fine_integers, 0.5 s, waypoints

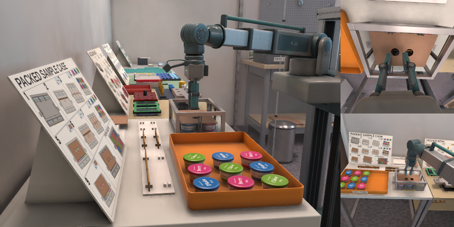R 637 344 102, 0 0 -100, 8 -100 0, 26. Camera 832 1409 328, -11 -97 -24, -99 11 0
63657,34372,10225,-31367,-1296,-6,2628

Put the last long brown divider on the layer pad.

70063,46526,11709,-29896,-9689,33,1628
